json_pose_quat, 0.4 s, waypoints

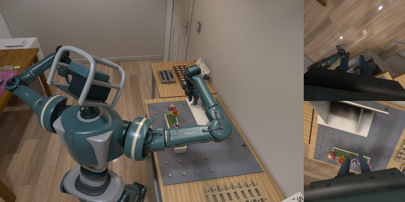R 430 -368 302, 18 -11 -98, -54 -84 0, 27. L 371 396 277, 0 0 -100, 94 -34 0, 30. Base. Camera -438 -425 1000, 72 25 -64, 34 -94 2
{"right": {"position": [0.430, -0.368, 0.302], "rotation": [0.029, 0.954, -0.278, 0.105], "gripper": 0.027}, "left": {"position": [0.371, 0.396, 0.277], "rotation": [0.002, 0.819, 0.574, 0.000], "gripper": 0.030}, "base": [0.000, 0.000, 0.000]}

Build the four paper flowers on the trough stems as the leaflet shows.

{"right": {"position": [0.425, -0.528, 0.310], "rotation": [0.073, 0.891, -0.422, 0.154]}, "left": {"position": [0.372, 0.396, 0.277]}}
